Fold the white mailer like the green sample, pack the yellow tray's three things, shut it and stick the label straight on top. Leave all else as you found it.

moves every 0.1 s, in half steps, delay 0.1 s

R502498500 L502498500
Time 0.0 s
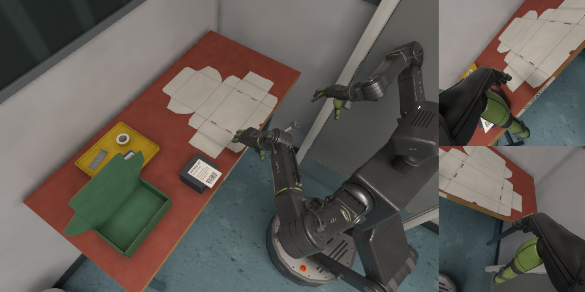C560 R616725425501600500436501577096t515488623i521606624m504606625r487607622l472604602e687684459 L539731380499600499564500423096t515512623i521394624m504394625r487393622l472396602e557671286

Lm500502500
Li498500500m500519499r500511501l500502501
Li496500500m500544485r500542494l502524507
Li495500500m501556462r502564467l506554496
Lm502542456r503552448l507562468
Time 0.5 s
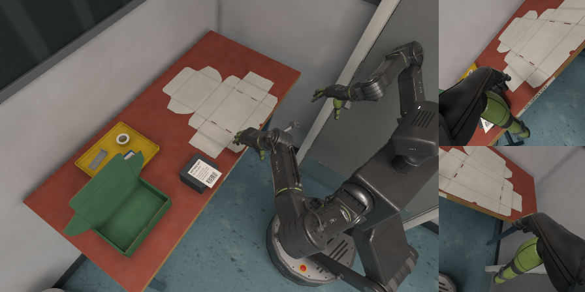C560 R616725425501600500436501577096t515488623i521606624m504606625r487607622l472604602e687684459 L539731380500600499564500423086t515512623i518395624m504427618r487421620l473410608e557671286

Li498500500m502519468r502525456l504539454
Ll502512462
Lm501501494r500500495l500500484
Lm500500495r500499495l501500495
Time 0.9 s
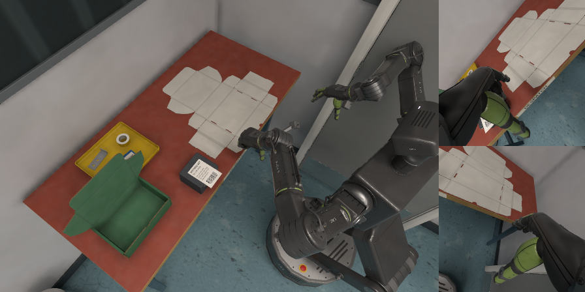C560 R616725425501600500436501577096t515488623i521606624m504606625r487607622l472604602e687684459 L539731380500600499564500423071t515512623i516395624m506457579r490461571l478461563e557671286

Rm500498500
Ri498500500m500481499r500489501l500498501
Ri496500500m500456485r500458494l502476507 Ll500499499
Ri495500500m502444462r502436467l506446496
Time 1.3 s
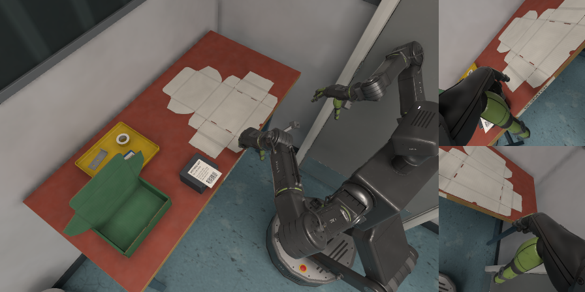C560 R616725425501600500436501577096t515488623i520606624m504595625r487600622l472603603e687684459 L539731380500600499564500423072t515512623i516395624m506457574r490460567l479462560e557671286

Rm502458456r503448447l507438468
Ri498500500m502481468r502475456l504461454
Rl502488462
Rm500499493l500500484
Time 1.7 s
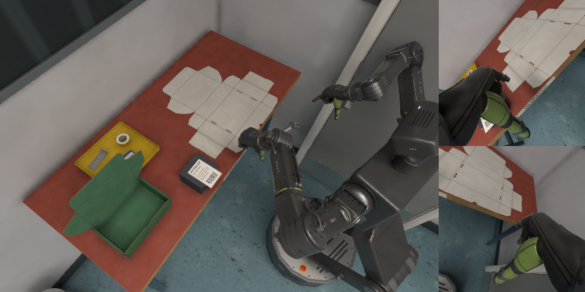C560 R616725425501600500436501577071t515488623i516604624m506544580r490539572l478538570e687684459 L539731380500600499564500423072t515512623i516395624m506457574r490460566l479461560e557671286

Rt500501500i499499500m500500495r500501495l501501494 Lt500499500i500501500
R504492499t500511501i499489501 L502492500t500488501i499511501
R504484499t500514501 L504482499
R502482500t500514499i500485496 L504480499t500487499i500515495
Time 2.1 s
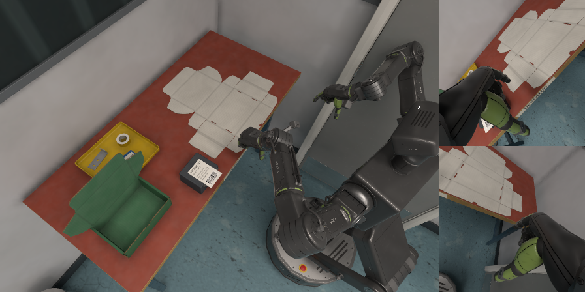C560 R616724425501600500436501577058t515497624i515596625m506544574r490540567l479539559e687684458 L539730380500600499564500423058t515503624i515404625m506457574r490460566l479461560e557671286

Rt500511493i500487489 Lt500489494i500514489
Rt500513485i501486483 Lt500487486i501515483
Rt500511485i501489487 Lt501488484i501511487
Rt501512489i502490493 Lt501489488i501510493
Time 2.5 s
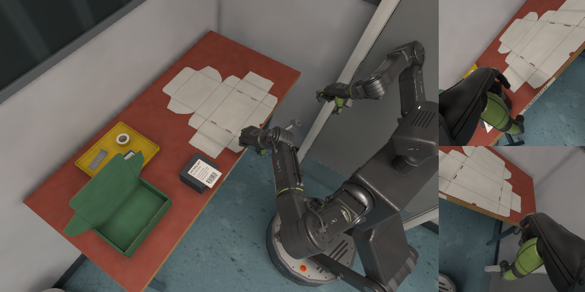C560 R616723425501600500436501577035t515512614i515579611m506544574r490540567l479539559e687683458 L539729380500600499564500423035t515489615i516421611m506457574r490460566l479461560e558671286

Rt501506496i500501500 Lt501492496i500499500
R504498499t501510497i501493498m500500498r500500498l500500499 Lt500493498i501504499m500500499r500500498l500500499
Rt501504499i501495500m501500500r500500499l500499500 L504496499i500504500m500500501r500500499l501500500
R504498501t500502499m500500501 Lm500500501
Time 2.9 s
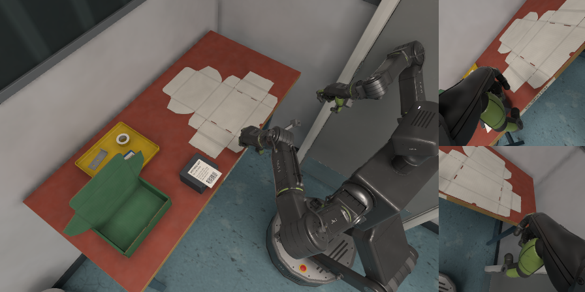C560 R616723425501600500436501577019t517523606i517571607m506544573r490540566l479539559e687683458 L539729380500600499564500423021t516478607i517428607m506457574r490460565l479461559e558671286

Ri500499500m500500501l500500501 Li500503500r500500501l500500501
R504498499t500501500 Lt500499500i500501500
Rt500500499i500499499 Lt501499500m500500499
R502496500t500506498i501492497m500500498r500501498l500500498 L502496502t501495499i501507498m500500498r500500498l500500499
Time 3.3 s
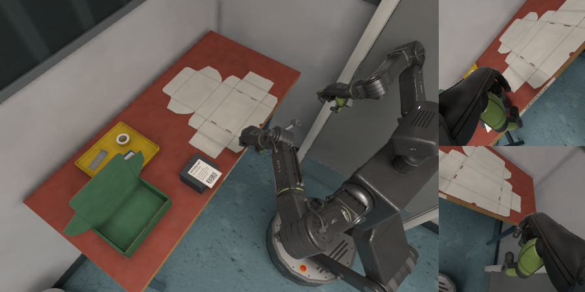C560 R616723425501600500436501577018t517524606i517570607m506544574r490540566l478539560e688684458 L539729380500600499564500423018t516477606i517430608m506457575r490460566l478461560e558671286

R502490500t500501500i500500501m500500501r500500501l501500500e500490500 L502488502t500498499i500503499m500500499r500500499e500490502
R502476500t500500501m500500501r500500501e500476500 L502476500t500500501i500499500r501500500l501500500e500476500
R502462500m500500501l500500501e500462500 L502462500t500502501m500500501r500500501e500462500
R502450500e500456500 L502450500e500456500
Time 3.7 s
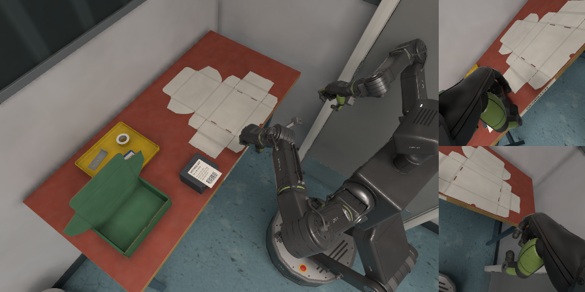C560 R616719425501600500436501577016t517525606i517569608m506543575r490540566l479539559e688681458 L539725380500600499564500423015t517475606i517432607m506457574r490460566l479461559e558668286

R502444500e502452498 L502444500e502454500
R502448500i500500499e502454498 L502446500e502456500
R504454499e500458500 L504454499e500458500
R504458499e500460502 L504458499e500458500
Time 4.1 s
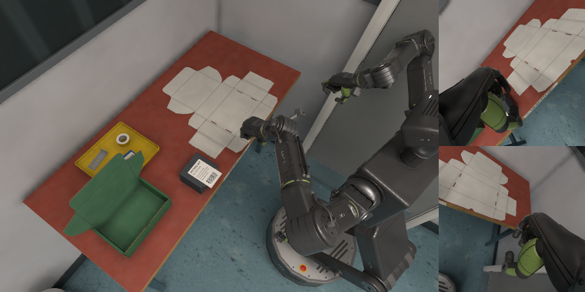C560 R616708425501600500436501577017t517525606i517569608m506543574r490540566l478539560e688671458 L539714380500600499564500423017t517476607i517431607m506457574r490460566l479461560e558659286

R502458500e500460500 L502458500e500458500
R502460502e500460500 L502458500e500460500
R502460500e500460500 L504458499e500460500
R504460499e500460500 L504460499e498460500
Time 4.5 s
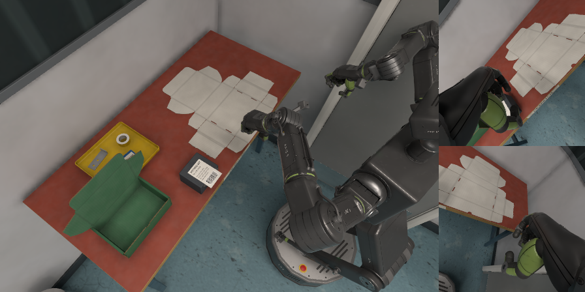C560 R616699426501600500436501577017t517525606i517569607m506543574r490540566l478539560e688662458 L539705380500600499564500423017t517476607i517431607m506457574r490460566l479461560e558650286

R504466499e500462502 L504464499e498460500
R504478499e501472504 L504476499e496468501
hold
hold
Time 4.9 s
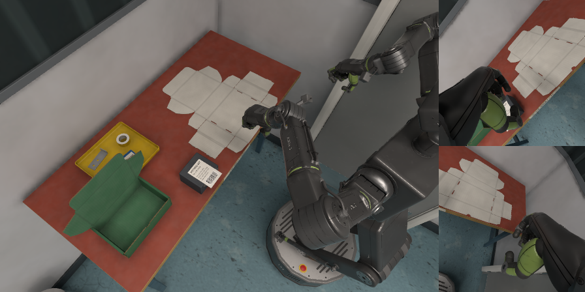C560 R616694426501600500436501577017t517525606i517569607m506543574r490540566l478539560e688654458 L539699381500600499564500423017t517476607i517431607m506457574r490460566l479461560e558641286

L502498498
hold
hold
hold
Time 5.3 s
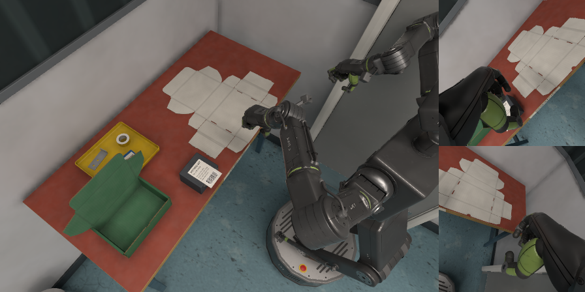C560 R616694425501600500436501577017t517525606i517569607m506543574r490540566l478539560e688654458 L539699380500600499564500423017t517476607i517431607m506457574r490460566l479461560e558642286

L500498498
L497500492502498500500
L492502485e502510484
L487504480504498499500e501516478
L482506474506498497500e500524472
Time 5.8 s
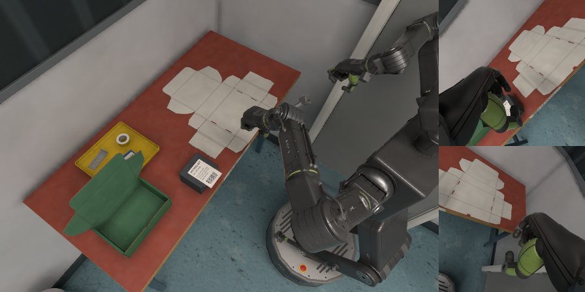C560 R616694426501600500436501577017t517525606i517569607m506543574r490540566l478539560e688654458 L538700379500600500565500424017t517476607i517431607m506457574r490460566l479461560e558643284

L480512471507496495500e497532466
L479518469507496495500e495540462
L482524470507498495500e493546463
L486530472509502495500e495552462
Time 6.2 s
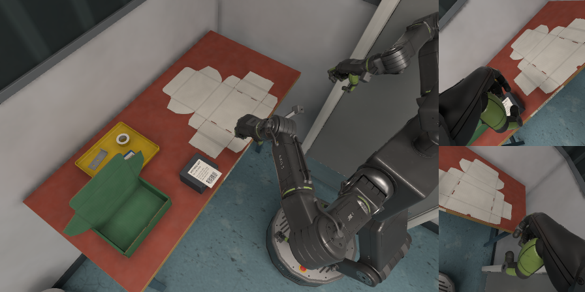C560 R616694425501600500436501577017t517525606i517569607m506543574r490540566l478539560e688654458 L533703373503600505567502426017t517476607i517431607m506457574r490460566l479461560e557650276

L491536477509504493500
L498542484511506490500
L507548493511508490500e484576476
L517552506511512490500e481580481
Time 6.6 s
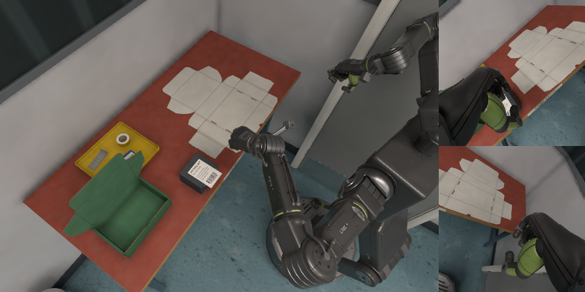C560 R616694425501600500436501577017t517525606i517569607m506543574r490540566l478539560e688655458 L531713369511598514564504423017t517476607i517431607m506457574r490460566l479461560e554667267

L529554518513518490500e477584495
L541554530513524492500e475584506
L553552543511528494500e468584519
L566546553511530494500
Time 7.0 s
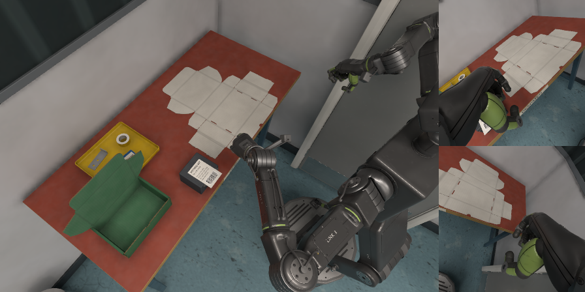C560 R616694425501600500436501577017t517525606i517569607m506543574r490540566l478539560e688655458 L536723373519596520555507417017t517476607i517431607m506457574r490460566l479461560e550681267

L577540560512534496500e466570541
L586536562512538498500e465564552
L592528563512542502500e465548564
L600522560511544506500e465542568
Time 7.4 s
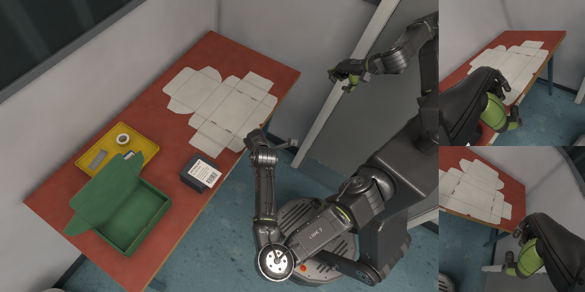C560 R616694426501600500436501577017t517525606i517569607m506543574r490540566l478539560e688654458 L552733385527594522532513406017t517476607i517431607m506457574r490460566l479461560e543697276

L602518552509544509500e468530575
L603516544508544511500e471516579
L600516536506544513500e473506581
L595514529506544515500e477500580
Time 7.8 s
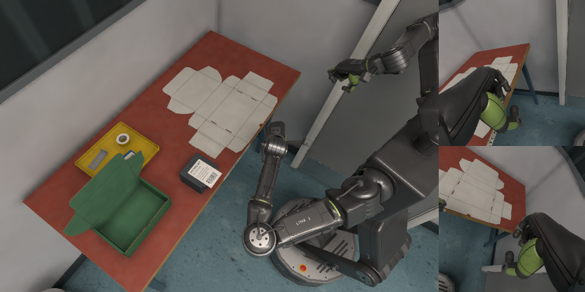C560 R616694426501600500436501577017t517525606i517569607m506543574r490540566l478539560e688654458 L573738397528594519498520402017t517476607i517431607m506457574r490460566l479461560e536703292

L587514518506542515500e482490573
L578516509504538516500e485484567
L567516502503534518500e489480564
L559516500503530518500e492478560
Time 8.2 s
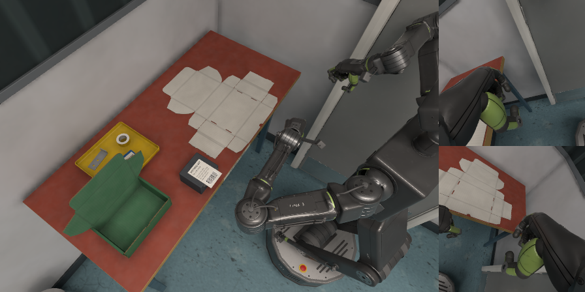C560 R616694426501600500436501577017t517525606i517569607m506543574r490540566l478539560e688654458 L593742401521597514463521410017t517476607i517431607m506457574r490460566l479461560e531701312

L548514495502528516500e495476549
L537514493502524514500e498476541
L527512494500518512500e499478536
L521508495499514508500e500484528
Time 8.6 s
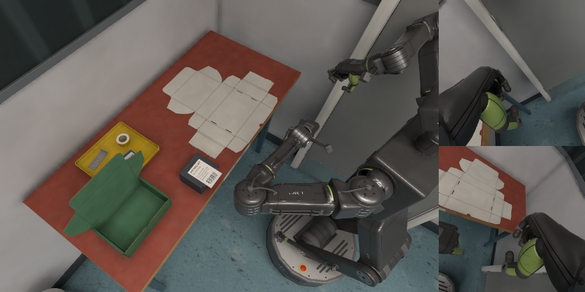C560 R616694426501600500436501577017t517525606i517569607m506543574r490540566l478539560e688654458 L602746400512599512444517419017t517476607i517431607m506457574r490460566l479461560e531696321

L515506494501510506500e500490516
L509504495501506504500
hold
hold
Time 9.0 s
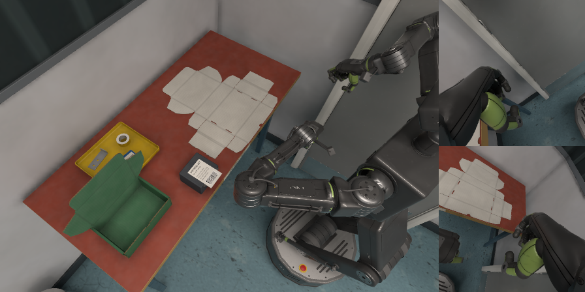C560 R616694426501600500436501577017t517525606i517569607m506543574r490540566l478539560e688654458 L604747399509599511438514423017t517476607i517431607m506457574r490460566l479461560e531694324

hold
B502501501
B508506503
L500498500 B517513505
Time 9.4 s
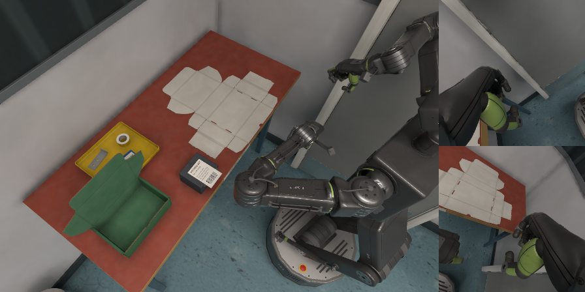C560 R616694426501600500436501577017t517525606i517569607m506543574r490540566l478539560e687654458 L604747399509599511438514423017t517476607i517431607m506457574r490460566l479461560e530694324

B526521508
B535528512
B542534514
B547537515
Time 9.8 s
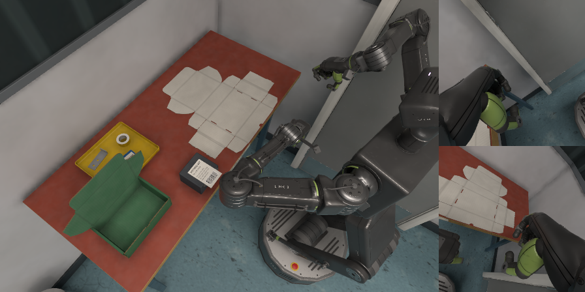C560 R595694428501600500433501574017t517525606i517569607m506543574r490540566l478539560e664654463 L584747401508599511441514421017t517476607i517431607m506457574r490460566l479461560e512694322

B550540516
B551541518
B551541517
B549539516
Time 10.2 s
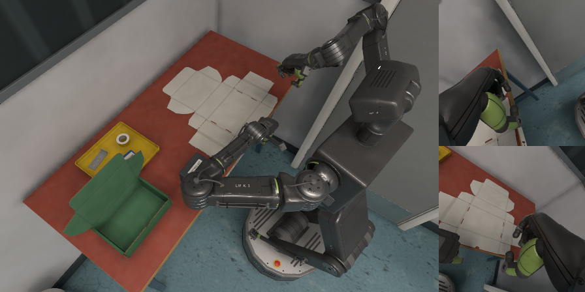C560 R563694430501600500430501571017t517525606i517569607m506543574r490540566l478539560e631654469 L553747403508599511445514418017t517476607i517431607m506457574r490460566l479461560e486694321

B545535515
B539531514
B532525511
B524519508
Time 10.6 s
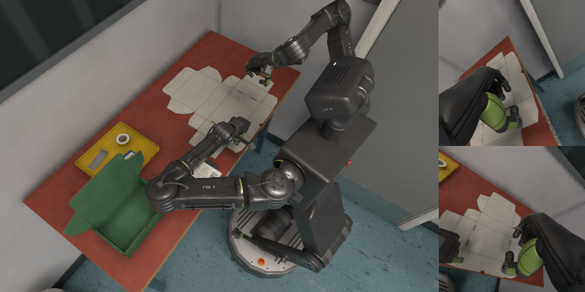C560 R539694430502600500427501568017t517525606i517569607m506543574r490540566l478539560e609654471 L530747403508599512448514416017t517476607i517431607m506457574r490460566l479461560e470694319

B514511505
B505505502
hold
hold
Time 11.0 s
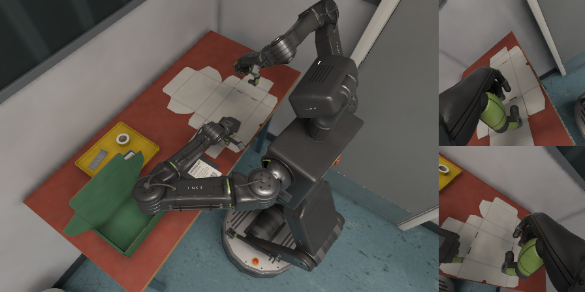C560 R532694430501600500426501567017t517525606i517569607m506543574r490540566l478539560e599654472 L523747402508599512449514415017t517476607i517431607m506457574r490460566l479461560e461694318

hold
hold
R494500501
hold
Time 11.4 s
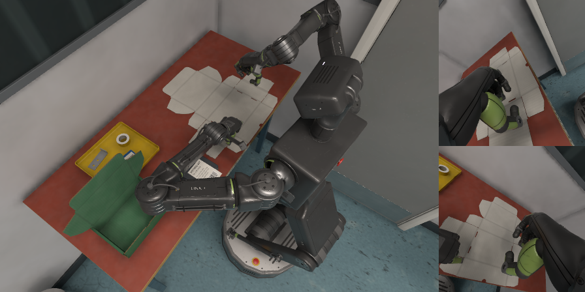C560 R533694430501600500426501567017t517525606i517569607m506543574r490540566l478539560e599654472 L524747403507599512449514415017t517476607i517431607m506457574r490460566l479461560e461694317

hold
hold
hold
hold
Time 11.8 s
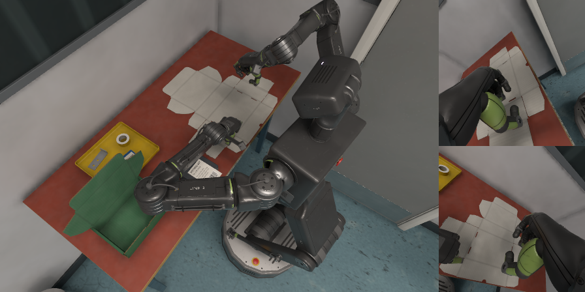C560 R533694430501600500426501567017t517525606i517569607m506543574r490540566l478539560e599654472 L524747402507599512449514415017t517476607i517431607m506457574r490460566l479461560e461694317

R502500498498500500500
R501504496496500499500
R505508491491498495500
R508514487485498494500
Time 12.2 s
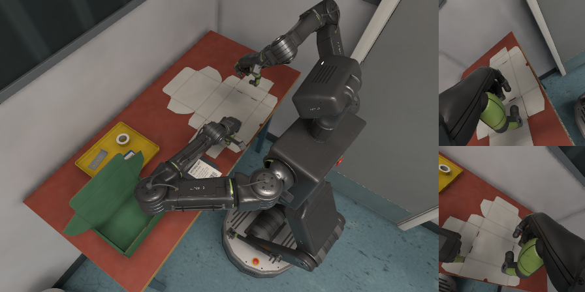C560 R532694429502600498426503567017t517525606i517569607m506543574r490540566l478539560e598655472 L524747403507599512449514415017t517476607i517431607m506457574r490460566l479461560e461694317

R511518480479498493500
R513520476474498490500
R514522472470496488500
R515522465464496487500
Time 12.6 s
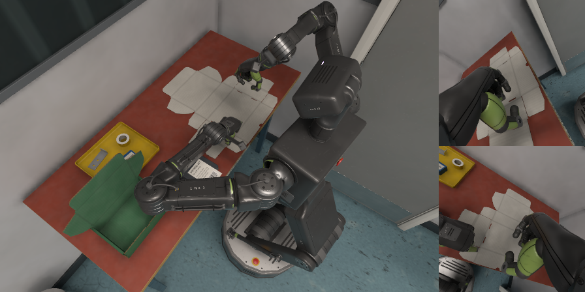C560 R535699425509598481426519564017t517525606i517569607m506543574r490540566l478539560e598659474 L524747403507599512449514415017t517476607i517431607m506457574r490460566l479461560e461694317

R519520461460498486500
R520518457455498482500
R523512452449498481500
R525504450445500482500
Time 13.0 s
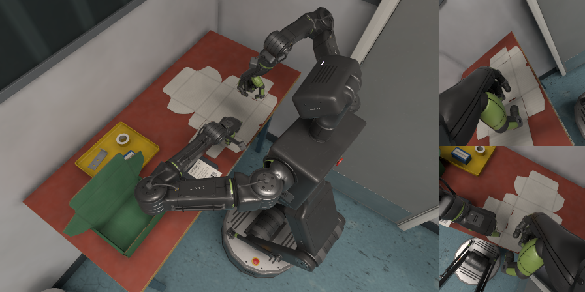C560 R539703413522583448429550550017t517525606i517569607m506543574r490540566l478539560e599669478 L524747403507599512449514415017t517476607i517431607m506457574r490460566l479461560e461694317

R525494450441502480500
R523484452434504479500
R520472457430506478500
R517460463428508476500
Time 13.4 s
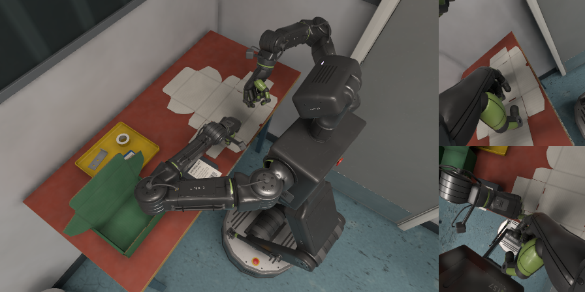C560 R544698402530545416440578521017t517525606i517569607m506543574r490540566l478539560e602682482 L524747403507599512449514415017t517476607i517431607m506457574r490460566l479461560e461694317

R512448474426510474500
R504438487421514473500
R497430505417518470500
R488428526416520468500
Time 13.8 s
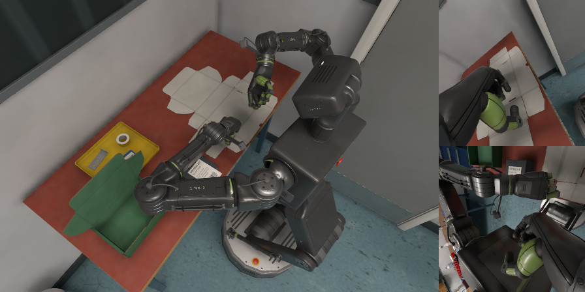C560 R545686398525494403455588483017t517525606i517569607m506543574r490540566l478539560e606692483 L524747403507599512449514415017t517476607i517431607m506457574r490460566l479461560e461694317

R479430550414522466500
R470434573414526464500
R461446597413528460500
R456464617411530458500
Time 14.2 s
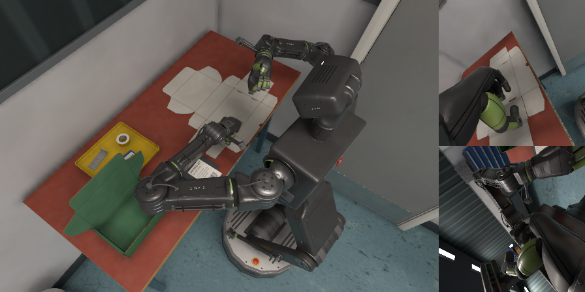C560 R537667414493428430470568433017t517525606i517569607m506543574r490540566l478539560e618710481 L524747403507599512449514415017t517476607i517431607m506457574r490460566l479461560e461694317

R453488638411532454500e562548481
R454516654412532452500e562540479
R459544666412532450500e561538475
R468574668412532448500e563532473
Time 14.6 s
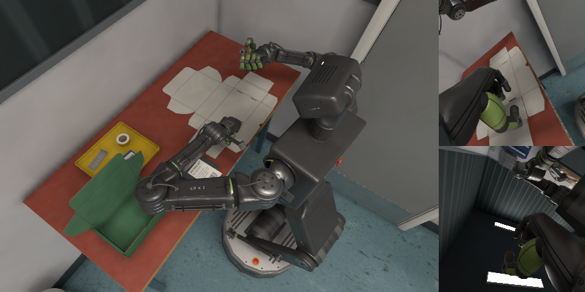C560 R527668444458411484469531410017t517525606i517569607m506543574r490540566l478539560e628717478 L524747403507599512449514415017t517476607i517431607m506457574r490460566l479461560e461694317

R482604666414532448500
R497632660413532446500
R513656648413530446500
R529672629415528444500e557500474
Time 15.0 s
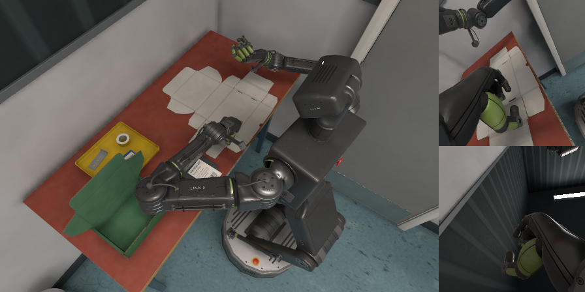C560 R523694482431444546451489414017t517525606i517569607m506543574r490540566l478539560e642723472 L524747403507599512449514415017t517476607i517431607m506457574r490460566l479461560e461694317

R544682611417528443500e553492476
R558684591419528441500e545488479
R562666566425522440500e534492483
R554630539435514445500e521496489
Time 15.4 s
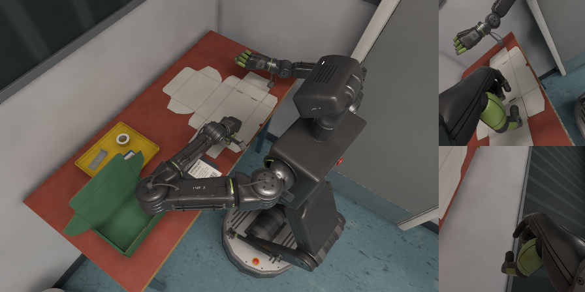C560 R535740507436522574423471443017t517525606i517569607m506543574r490540566l478539560e655720466 L524747403507599512449514415017t517476607i517431607m506457574r490460566l479461560e461694317

R545592520449508453500e509502493
R535560507457500458500e502504498
R532542495464496463500e496504501
R529526488469492466500e492502503
